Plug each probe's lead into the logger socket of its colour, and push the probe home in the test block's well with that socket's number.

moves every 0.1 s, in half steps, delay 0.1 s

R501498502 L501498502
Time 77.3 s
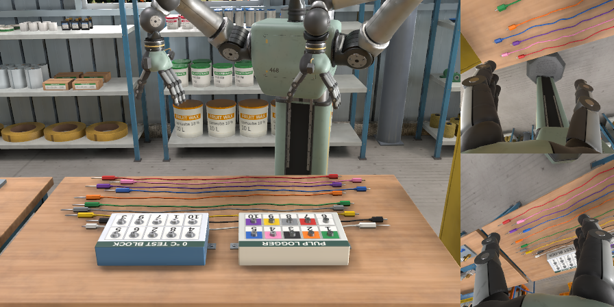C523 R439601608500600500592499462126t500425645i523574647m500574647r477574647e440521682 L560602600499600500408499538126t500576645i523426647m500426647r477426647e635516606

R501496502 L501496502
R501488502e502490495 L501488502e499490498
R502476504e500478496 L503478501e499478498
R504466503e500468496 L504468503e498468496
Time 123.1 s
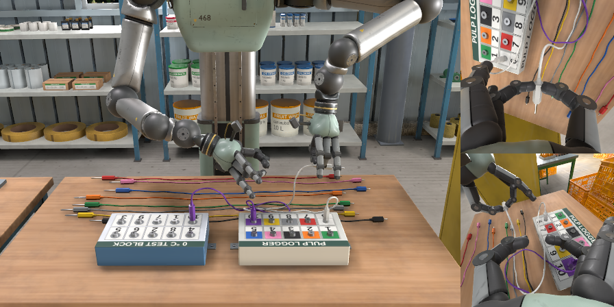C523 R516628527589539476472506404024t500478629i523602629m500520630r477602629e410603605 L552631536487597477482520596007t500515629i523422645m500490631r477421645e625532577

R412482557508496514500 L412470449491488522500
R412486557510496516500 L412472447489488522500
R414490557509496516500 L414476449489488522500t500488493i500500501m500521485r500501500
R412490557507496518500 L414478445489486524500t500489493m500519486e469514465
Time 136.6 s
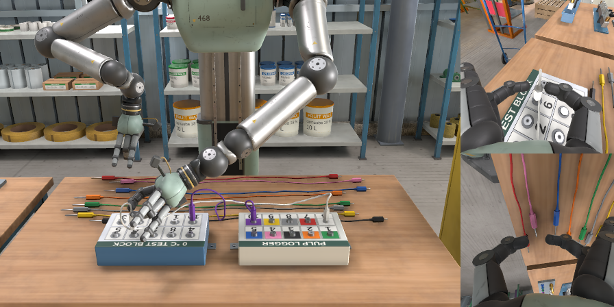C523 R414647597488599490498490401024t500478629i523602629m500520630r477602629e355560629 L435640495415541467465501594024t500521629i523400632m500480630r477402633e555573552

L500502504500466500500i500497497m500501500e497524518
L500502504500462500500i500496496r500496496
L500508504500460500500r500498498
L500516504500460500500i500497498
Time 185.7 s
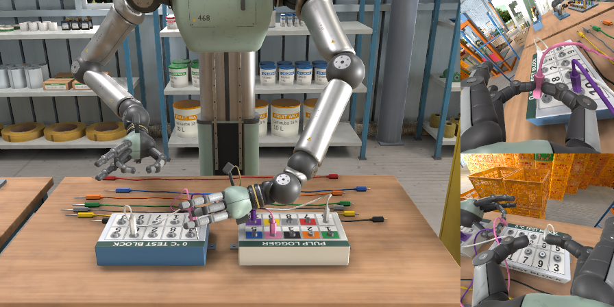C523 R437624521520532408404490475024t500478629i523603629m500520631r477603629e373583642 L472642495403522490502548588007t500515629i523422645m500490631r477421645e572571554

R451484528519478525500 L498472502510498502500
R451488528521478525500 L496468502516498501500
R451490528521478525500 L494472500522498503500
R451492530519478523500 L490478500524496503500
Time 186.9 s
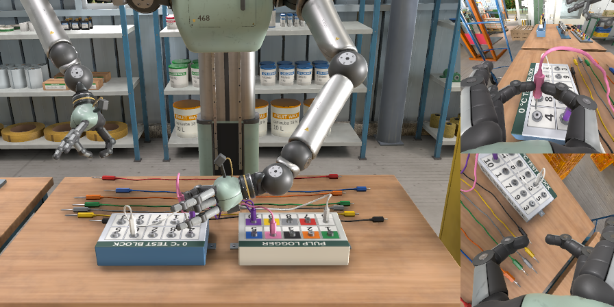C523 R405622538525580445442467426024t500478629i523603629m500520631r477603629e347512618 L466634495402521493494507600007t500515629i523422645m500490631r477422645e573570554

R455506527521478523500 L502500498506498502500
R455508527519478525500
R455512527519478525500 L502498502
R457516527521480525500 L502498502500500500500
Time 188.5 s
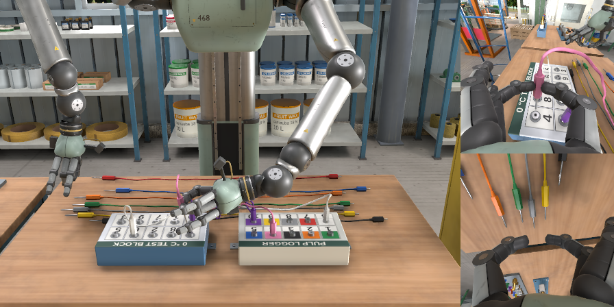C523 R382647551488599490499490400024t500478629i523603629m500520631r477603629e362508580 L466635494402520493493501600007t500515629i523422645m500490631r477422645e572570554

hold
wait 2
R502496504 L504496504
hold
hold
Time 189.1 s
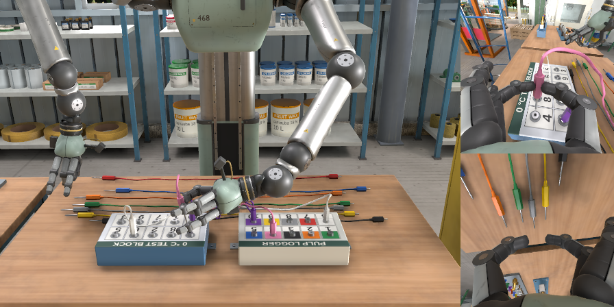C523 R382647551488599490499490400024t500478629i523603629m500520631r477603629e361508580 L466635494402520493493501600007t500515629i523422645m500490631r477422645e572570554

hold
L506504502
L510510504
L508512504
L504510502
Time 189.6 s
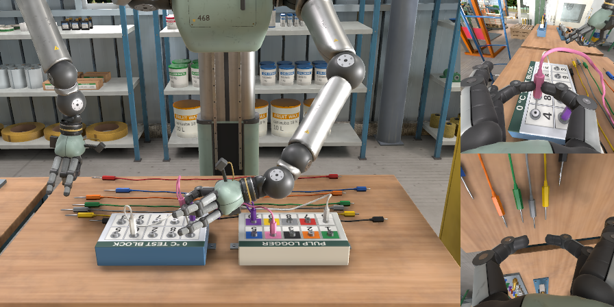C523 R382647551488599490499490400024t500478629i523603629m500520631r477603629e361508580 L467636494402520493493501600007t500515629i523422645m500490631r477422645e572571554

L502508502
L500508504
L498506502
L498504502
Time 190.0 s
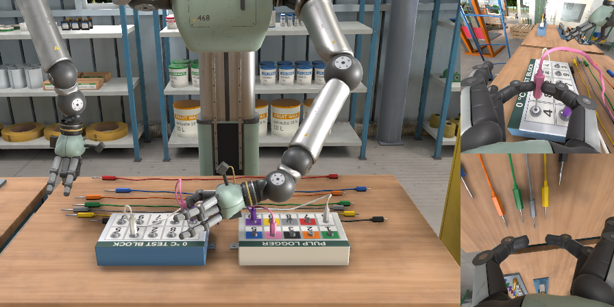C523 R382647551488599490499490400024t500478629i523603629m500520631r477603629e361508580 L467638494402520493493501600007t500515629i523422645m500490631r477422645e571572555

L504506502t500485491m500522485
L512508504500500498500i500501501r500501500
L518508503500500486500t500488493m500519488e512476486
L522508501499500476500r500501500
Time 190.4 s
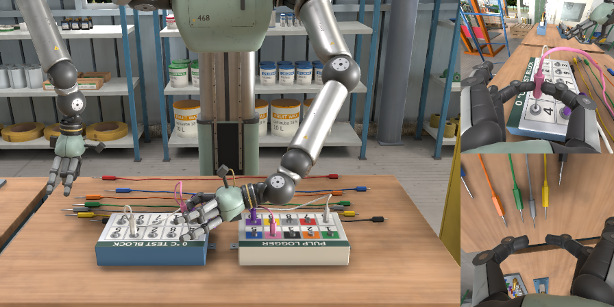C523 R382647551488599490499490400024t500478629i523603629m500520631r477603629e361508580 L468640494402521493493501600007t500514629i523422645m500489631r477422645e570573555

L518506501499500480500t500488493m500520487
Lt500485490m500524483
Lt500482488i500499499m500527479r500499500
L506498502t500480486m500529476
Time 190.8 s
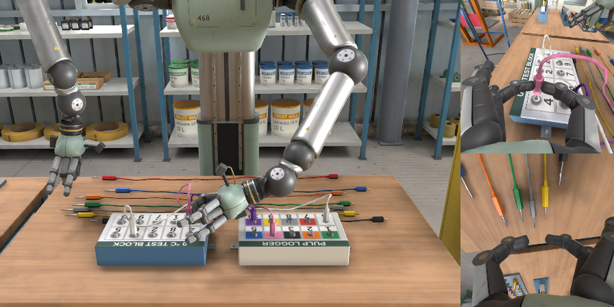C523 R382647551488599490499490400024t500478629i523603629m500520631r477603629e361508580 L470642495406532493493502600008t500515630i523423646m500489632r477423645e573567552

Lt500478484m500532472
L506500502t500476480m500536466
L506508502
L506520500t500476480
L506528502t500475480m500536465
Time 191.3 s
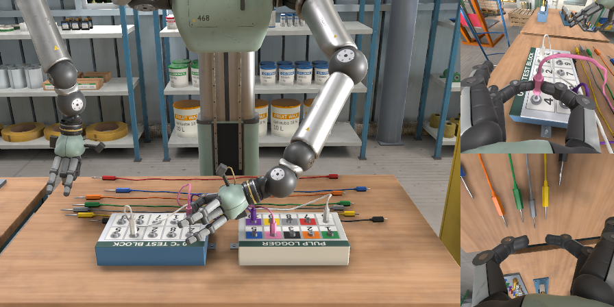C523 R382647551488599490499490400024t500478629i523603629m500520631r477603629e361508580 L470642495406532493494502600007t500514630i523422645m500489632r477422645e573568552

L506532502
L506532502
L508532502
L508526502
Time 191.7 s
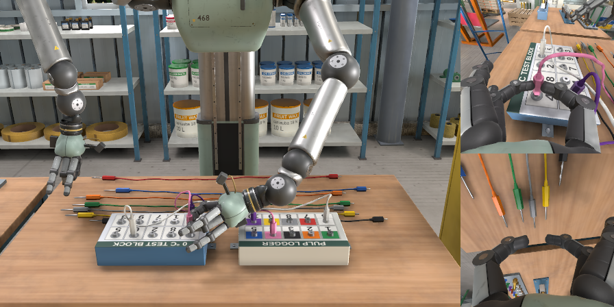C523 R382647552488599490499490400024t500478629i523603629m500520631r477603629e361508580 L470648495405532493494502600007t500514630i523422645m500489633r477422645e568571553

L510526502
hold
hold
hold
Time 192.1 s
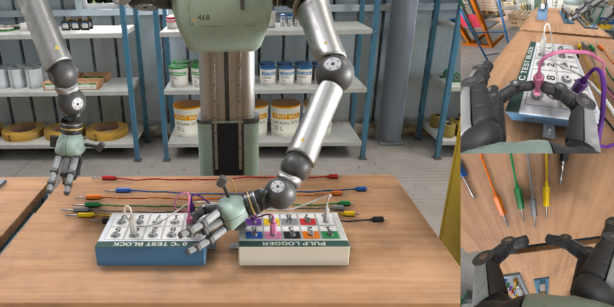C523 R382646552488599490499490401024t500478629i523603629m500520631r477603629e362508580 L470649494405531493494503600007t500514630i523422645m500489632r477422645e566573554

L510516502t500486491m500522485
L508508504t500499500m500501500
L506504504t500501500m500500501
L504500504m500499500
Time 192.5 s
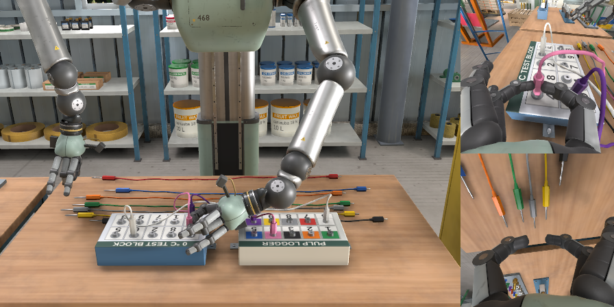C523 R382647552488599490499490400024t500478629i523603629m500520631r477603629e362508580 L470649494405531493494502600007t500514631i523422645m500489633r477422645e567572554

L502494502t500501499
Lt500501499m500499499
Lt500505499i500498499m500495499r500498499
R502498502 Lt500507499i500488494m500492499r500487493
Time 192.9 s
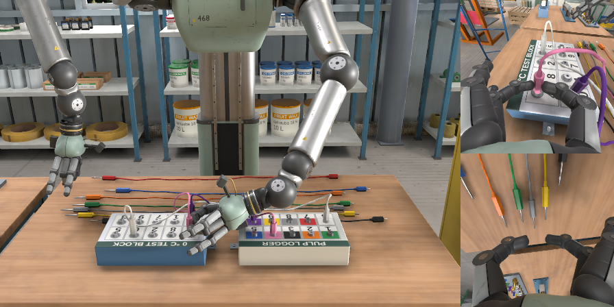C523 R382647551488599490499490400024t500478629i523603629m500520631r477603629e361508580 L471649494406533493493502600010t500516630i523422645m500488633r477422645e568572554

Li500483491m500492499r500485491
Lt500503499i500486492m500495499r500486492
Li500488491m500498499r500488491
Li500492493r500490492
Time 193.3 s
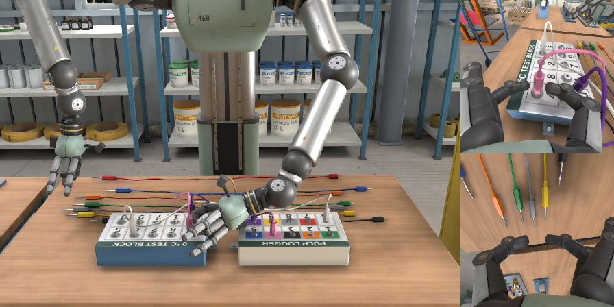C523 R382647551488599490499490400024t500478629i523603629m500520631r477603629e361508580 L470649494406533493493502600024t500522629i523407637m500480631r477408638e568572554

Li500493494
R498494502
R492490502 Lr500498498
R486488504500500502500e504488498
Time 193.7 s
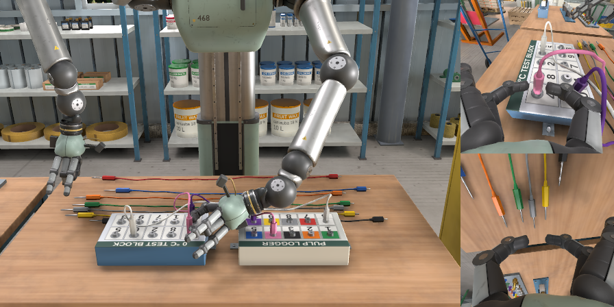C523 R382646551488599490499490400024t500478629i523603629m500520631r477603629e361508580 L470649494406533493493502600025t500522629i523399630m500480631r477399630e568572554

R482484507502500502500e504484500
R480480505502500502500e500484506
R476478507502500502500e496484512 L502496502
R472476511502500504500e495480516
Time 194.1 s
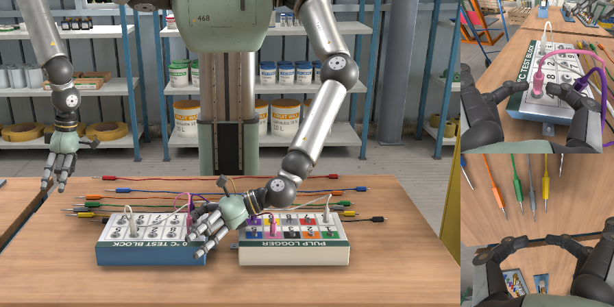C523 R378643552487599491499491400024t500478629i523603629m500520631r477603629e361505582 L470649494406533493493502600025t500522629i523398629m500480631r477398629e568572554

R468472513e495478520
R468470515502502502500
R469468517504502502500
R469468521504502500500
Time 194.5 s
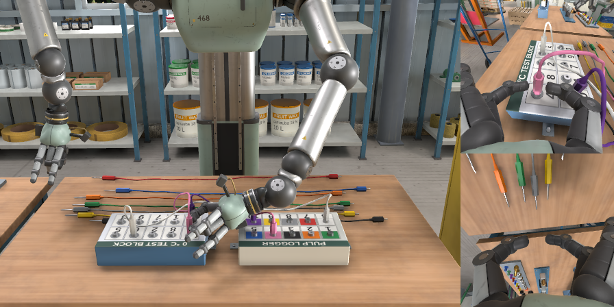C523 R371638554485599493499493400024t500478629i523603629m500520631r477603629e359500588 L470649494406533493493502600025t500522629i523398629m500480631r477398629e568572554

R469468523504502500500
R471468525504502498500
R471470529504504498500
R469472531502506498500e491484540
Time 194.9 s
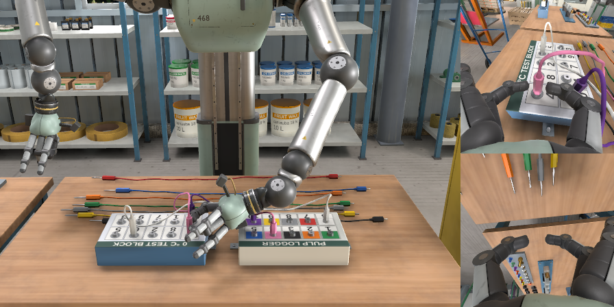C523 R364631559486599496497495400024t500478629i523603629m500520631r477603629e357495596 L470649494406533493493502600025t500522629i523398629m500480631r477398629e568572554

R467480531500510500500e486496548
R465490529498514502500e482510553
R463500529496516504500e478524559
R467508529494516504500e478534559 L502498502
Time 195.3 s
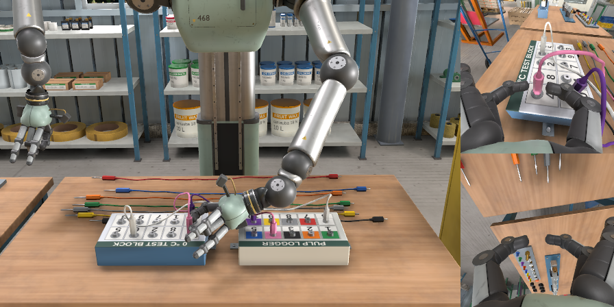C523 R356627565486599497490496401024t500478629i523603629m500520631r477603629e354493607 L470649494406533493493502600025t500522629i523398629m500480631r477398629e568572554

R479516529496514502500e480542553
R491524526496514500500e481550547
R501530522498512500500e481558545
R510532514498508498500e485562534
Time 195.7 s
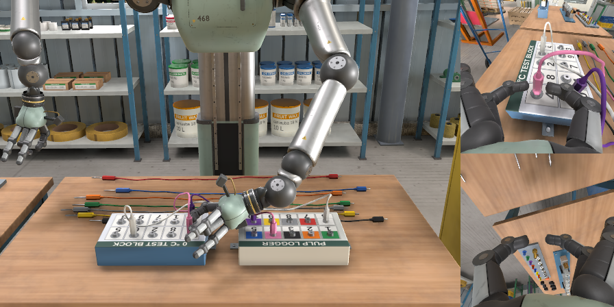C523 R350631571485599495479492403024t500478629i523603629m500520631r477603629e349501619 L470649495406533493493502600025t500522629i523398629m500480631r477398629e568572554

R520536509498506496500e489564526
R528538503e491568518
R536536495500500498500e494566506 Le494498498
R540534489500498496500e496562498
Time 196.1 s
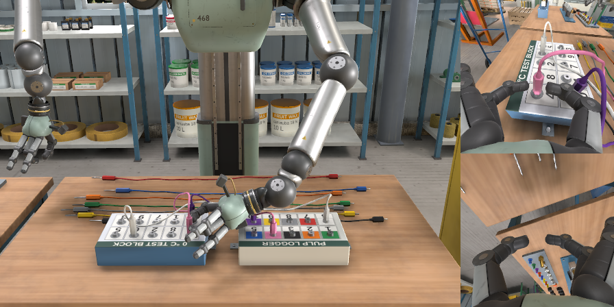C523 R353638573486599495474491404024t500478629i523603629m500520631r477603629e347514625 L470649494406533493493502600025t500522629i523398629m500480631r477398629e568572554

R546534487500496496500
R545526479500494498500
R545524479500492498500
R545520475500490498500e505546474
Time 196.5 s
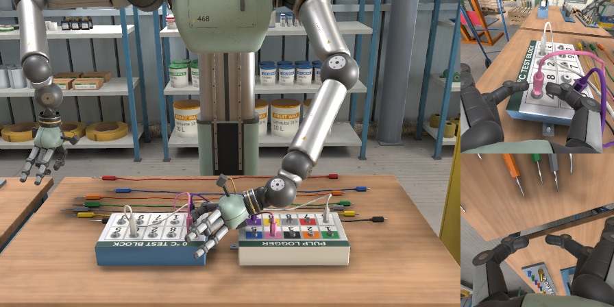C523 R362647569489599495476492403024t500478629i523603629m500520631r477603629e347526624 L470649494406533493493502600025t500522629i523398629m500480631r477398629e569572553

R543516471500488500500e507540466
R545514465498486500500e509540464
R543510469498488502500e509534466
R535506473498490502500e509526468
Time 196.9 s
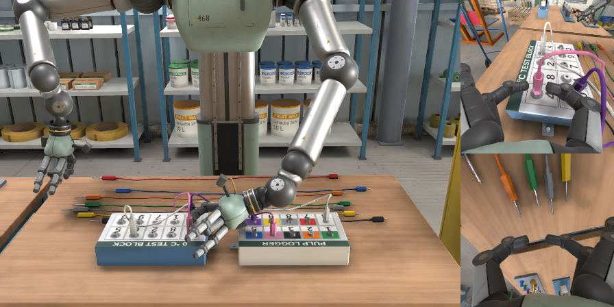C523 R372651562491599493484492402024t500478629i523603629m500520631r477603629e348535618 L470649495406533493493502600025t500522629i523398629m500480631r477398629e568572553

R531502471498488502500e509522468
R527500475500488502500e509518468
R523498475498490504500e509516470
R519498479498492504500e507512474
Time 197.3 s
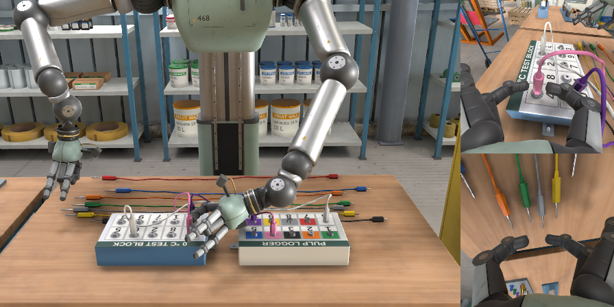C523 R378652556490599492493491401024t500478629i523603629m500520631r477603629e350539612 L470649494406533493493502600025t500522629i523398629m500480631r477398629e568571553

R515498484498494502500e507508478
R512496486498494502500e505504482
R510496492
R508496496500498500500
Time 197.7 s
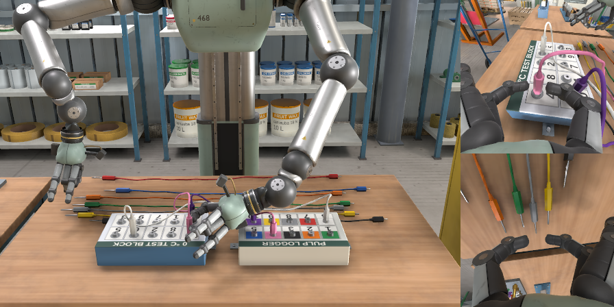C523 R381652552488599490498490401024t500478629i523603629m500520631r477603629e351540608 L470649494406533493493502600025t500522629i523398629m500480631r477398629e568571553

hold
R502498502
hold
hold
R502500502 L516478505
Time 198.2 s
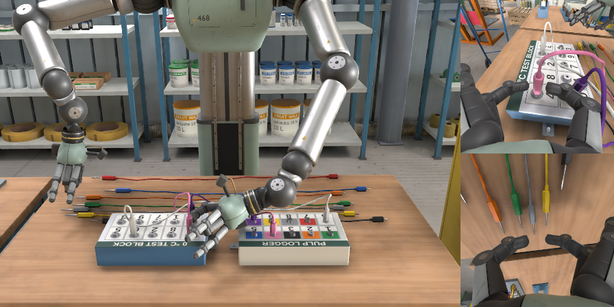C523 R382652551488599490499490400024t500478629i523603629m500520631r477603629e351541607 L470649494406533493493502600025t500522629i523398629m500480631r477398629e568571553

R502502502t500499500m500502500 L534458507
R502502502 L556440512500498494500
R502502502500500502500m500501500 L571430520501498484500
R502504502t500499500 L583430527501498476500e598402495
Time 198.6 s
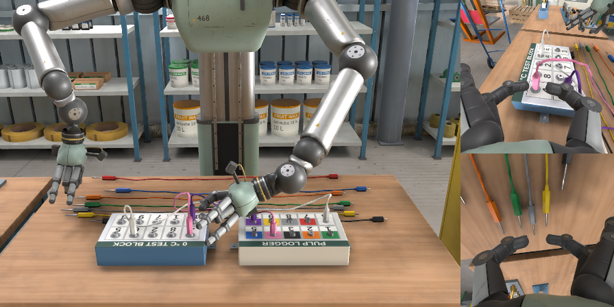C523 R382653551488599490499490400026t500478629i523603629m500521631r477603629e351541607 L479639496407536492492502600025t500522629i523398629m500480631r477398629e579565553

R502506502 L585440533503500470500
R500506502 L587448537503498468500
R500504502 L589454541501498468500
R500504502 L591464545503498466500e559422524
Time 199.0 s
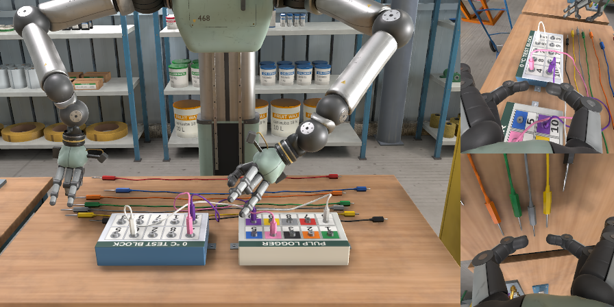C523 R382654551488599491499490400027t500477629i523603629m500522631r477603629e352542606 L497628503417556490490503599025t500522629i523398629m500480631r477398629e600544554

R502504502 L591470545503498468500e551428528
R502504502 L594480549503498468500e547438535
R502504502 L594486551503500468500
R502506502 L592494551503500466500
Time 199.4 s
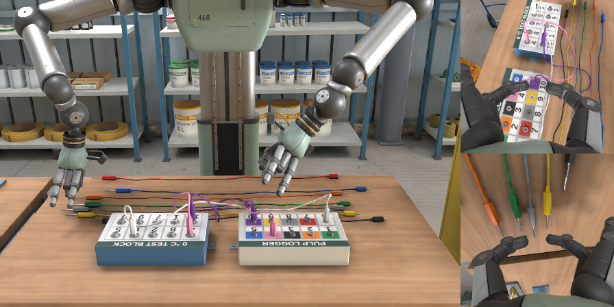C523 R382656551488599490499490400027t500477629i523603629m500522631r477603629e352543606 L517622513433574490489504599025t500522629i523398629m500480631r477398629e613529562

R502506502 L592500551503498466500e535482539
R500504502 L590508553503498466500
R500504502 L588514553503498466500
R500504502 L586520553503498466500
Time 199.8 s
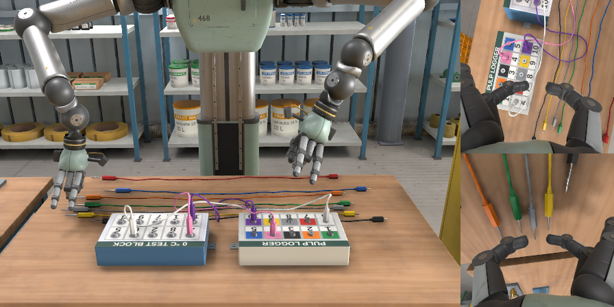C523 R382657551488599491499490400027t500477629i523603629m500522631r477603629e352543605 L537623524453588490488505599025t500522629i523398629m500480631r477398629e622524572

R500506500 L586528553501498466500e517504527
R500506500 L580534552501498464500e511514518
R502504502 L576542550503496462500e498512498
R502504502 L567550544503496462500e492516484
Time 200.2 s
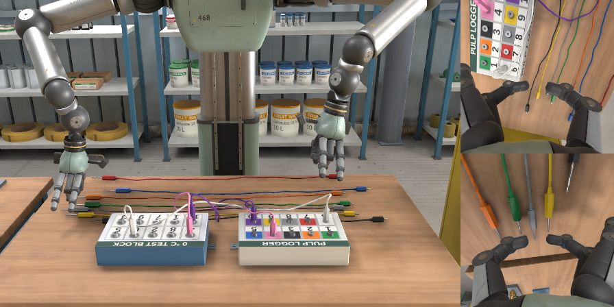C523 R382659551488599490499490400027t500477629i523603629m500522631r477603629e352544605 L555630535478597490487507599025t500522629i523398629m500480631r477398629e626524578

R500506502 L559556540503496462500e483530475
R500506502 L549562536503498462500e471536459
R500506502 L539564529501498466500e461542453
L529562521501498476500e471544469
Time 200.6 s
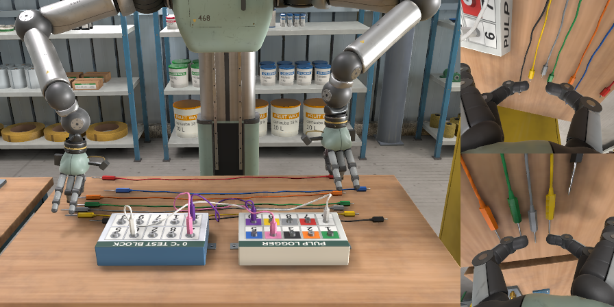C523 R382660551488599490499490400027t500477629i523603629m500522631r477603629e353545605 L568643543505600492487509599025t500522629i523398629m500480631r477398629e623530574

R500502502 L518558513500498488500
L510546510
R502502504 L506530506
L502514504
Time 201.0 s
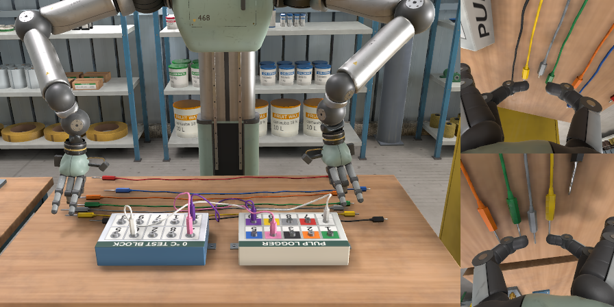C523 R382661551488599490499490400027t500477629i523603629m500522631r477603629e353545605 L572655545513599492486510599025t500522629i523398629m500480631r477398629e618537570

hold
hold
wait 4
L500500500
hold
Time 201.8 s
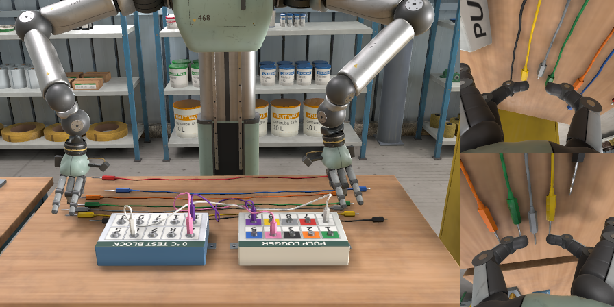C523 R382661551488599490499490400027t500477629i523603629m500522631r477603629e353545605 L572656545513599492486510599025t500522629i523398629m500480631r477398629e618538570

hold
hold
R504510502 L498510504500504500500
R506522502 L498522504500506500500
R506530502498502500500 L498538504500506500500
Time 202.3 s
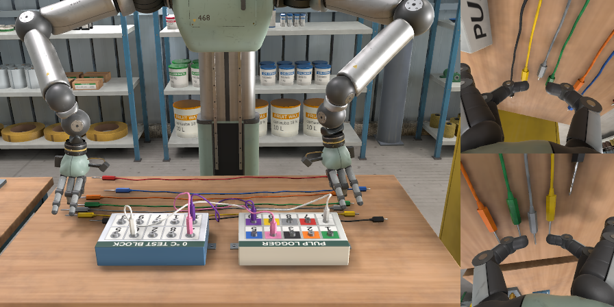C523 R382662551488599490499490400027t500477629i523603629m500522631r477603629e353546604 L571657545513599492487510599025t500522629i523398629m500480631r477398629e618539569

R504532500498502500500 L500546502500504500500
R502528502 L500546504
R502516502 L500536502e492532504
R510508502 L500526502
